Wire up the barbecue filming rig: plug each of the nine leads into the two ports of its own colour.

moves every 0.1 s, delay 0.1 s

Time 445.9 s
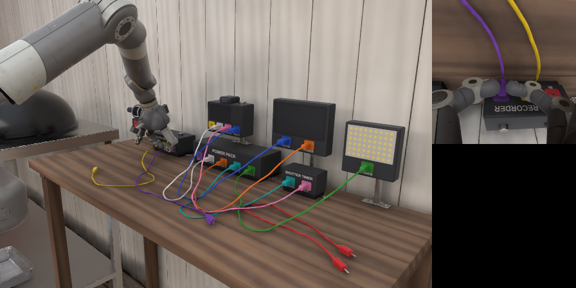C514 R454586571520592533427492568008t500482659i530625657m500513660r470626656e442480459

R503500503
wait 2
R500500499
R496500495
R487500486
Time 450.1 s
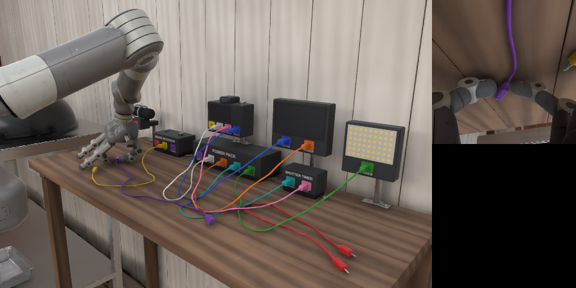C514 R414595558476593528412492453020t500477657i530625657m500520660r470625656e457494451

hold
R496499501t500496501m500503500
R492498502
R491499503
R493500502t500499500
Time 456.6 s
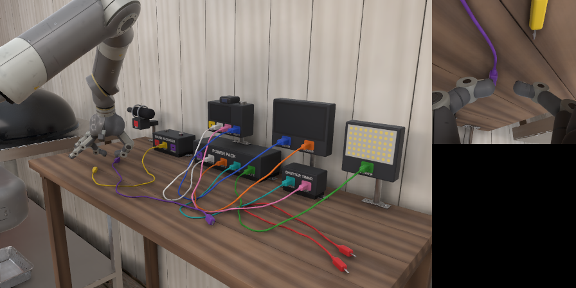C514 R409589558493593536400492501025t500475658i530624657m500524660r470625657e445477452

R506508503500508500500t500504498i500498501m500493497r500498501
R504510501t500500501i500502498m500501501r500502499
R501511500500501500500t500500501i500503497
R500508500i500503497
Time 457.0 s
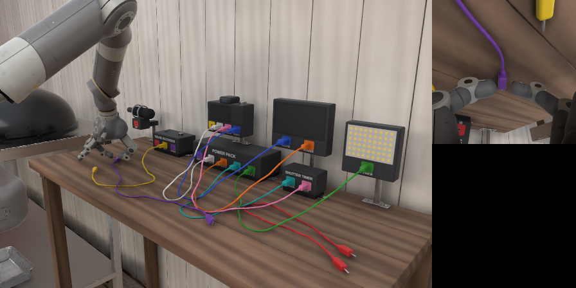C514 R412592559497593536401492514018t500477657i530620662m500519658r470623658e443477455

R500505500i500505496
hold
Ri500505496
Ri500504496
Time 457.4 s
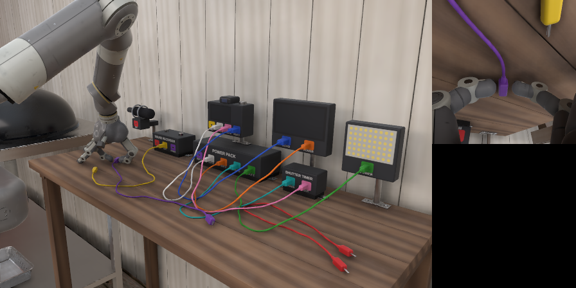C514 R412595559498593536401492514022t500477658i530621660m500522660r470625657e443477456

Ri500502498
Rt500504500m500496500
Rt500505500m500495500
Rm500495500
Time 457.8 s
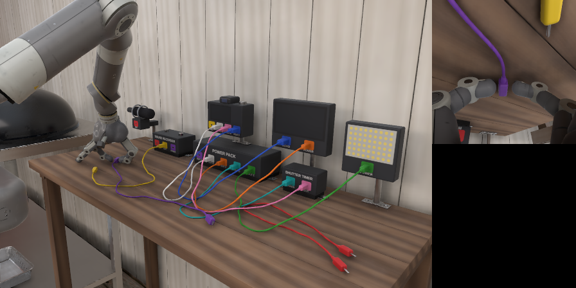C514 R412595559498593536401492514021t500477658i530625657m500521660r470625657e443477456

Rt500504500m500495500
Rt500503500m500495500
Rt500503500m500495500
Rt500501498i500499501m500496497r500499501
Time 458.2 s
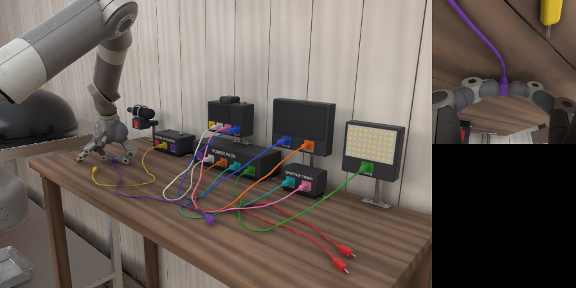C514 R412595559498593536401492514011t500482658i530625657m500515660r470625657e443477456

Rt500506495i500494505m500488492r500496504
Rt500512492i500493506m500480487r500492506
Rt500513492i500493506m500480487r500492507
R500498500500499500500t500513493i500492506m500480488r500492506
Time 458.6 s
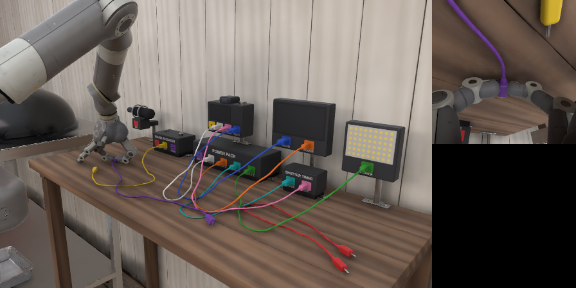C514 R412595559498593536401492514008t500482657i530622659m500513659r470623659e443477456

R500492500500495500500i500492506r500492506
R501484498500490500500t500513493i500492506r500492506
R504476493500483500500i500492505r500497502e521507478
R507469487500476500500i500492505e526510471
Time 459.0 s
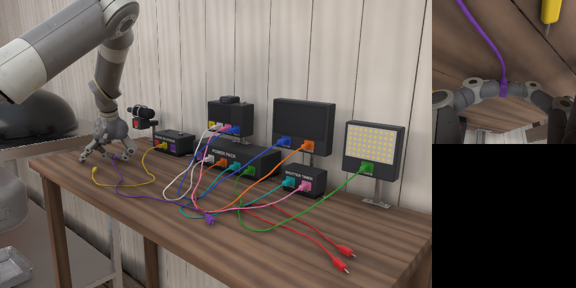C514 R412591559495593536401492506007t500483657i530612667m500513658r470608670e445477454

R511468482500474500500e524508468
R513468478500474501500i500493504r500499501
R513478480500477501500r500497502
R507505490499487502500
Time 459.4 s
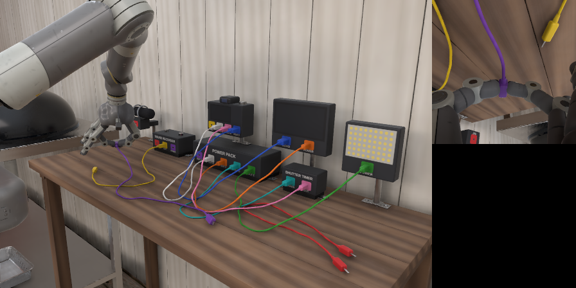C514 R416577551482593532405493469007t500483657i530604672m500513658r470608670e455481440

R499529503498497503500i500497501r500499500
R492538514498502504500
R491535518498504504500i500497501m500480489r500499500
R491527516498503503500i500496501r500496502
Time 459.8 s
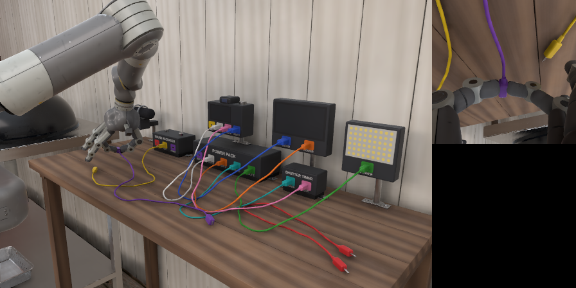C514 R416586551475593528409488459007t500483657i530598675m500513658r470605672e459489442

R493519512499502502500r500494503
R497509506
Rr500495502
hold
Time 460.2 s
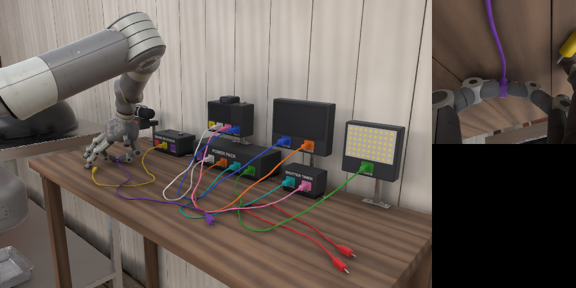C514 R413594557472592527409483463007t500483657i530597675m500513659r470600674e458495449

Ri500497502r500496502
Rt500509495i500498501m500486493r500498501
R500501500t500502499i500499500m500496499r500501500
R499502500t500499500i500500499m500501500r500502499
Rt500497500i500499500m500502500r500502499
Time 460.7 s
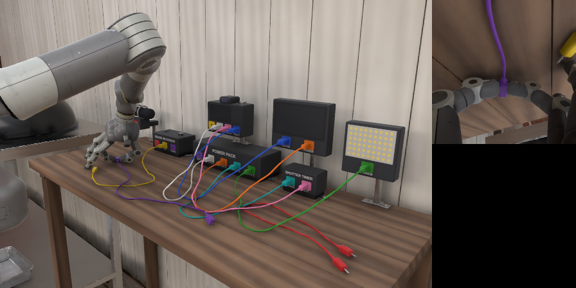C514 R413594557472592527409483463007t500483657i530598674m500513659r470596676e458495449

R498500500t500496500i500499501m500503499e500500499
R497497499t500495499i500503499m500505499r500504498e500498498
R495494499t500493500i500509495m500508500r500515491e499495498
R494493499t500495501i500518489r500516490
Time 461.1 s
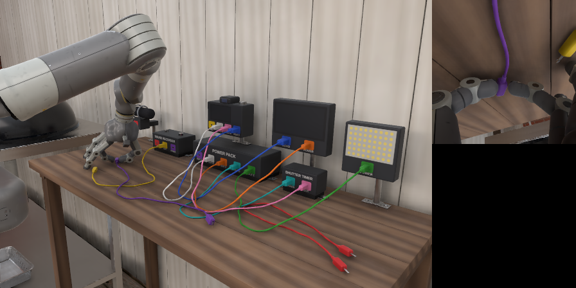C514 R412594557472592527409483463015t500479657i530599674m500517659r470599675e459496449

R493495498t500497501i500521487r500516489
R493496497r500513490
R493497497i500509493r500510492
R493497497r500507495
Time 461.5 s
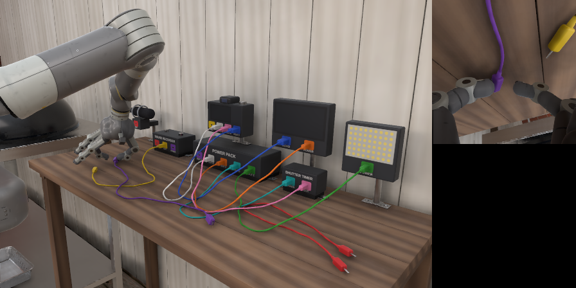C514 R409592556473592527409484463026t500474658i530621660m500523660r470617663e458493449

R495496496501501499500r500504497
R503493495502504495500i500502498
R509490496503505493500
R506494497
